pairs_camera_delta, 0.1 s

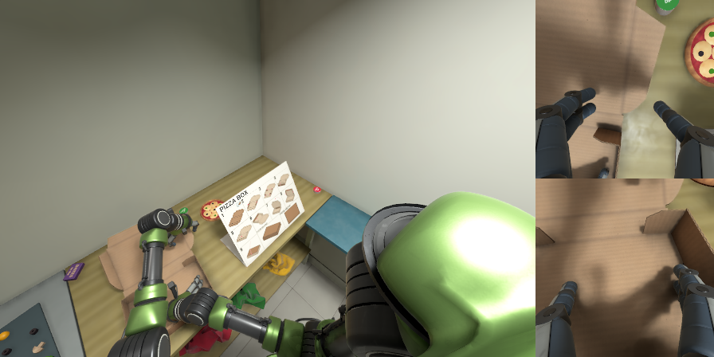R -332 436 747, -38 15 91, 81 -42 40, 126, tips 0 -76 145, 12 74 147, -12 76 146. L -366 247 849, -23 59 77, 75 -40 52, 80, tips 0 49 146, 12 -48 147, -12 -48 146. Base. Head -33 41. Camera 1699, 0 -75 -66

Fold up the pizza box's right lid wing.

R: position x=+3 y=+12 z=+11 rotation rx=-0.9 ry=+0.7 rz=-0.8 grip=-7 thumb thumb_x=+0 thumb_y=+13 thumb_z=+5 index index_x=+0 index_y=+0 index_z=+0 middle middle_x=+0 middle_y=-28 middle_z=+7 | L: position x=-3 y=+2 z=+9 rotation rx=-1.3 ry=-0.9 rz=+0.2 thumb thumb_x=+0 thumb_y=+1 thumb_z=+0 index index_x=+0 index_y=+0 index_z=+0 middle middle_x=+0 middle_y=+0 middle_z=+0 | base forward=+0 left=+0 turn_left=+0.0
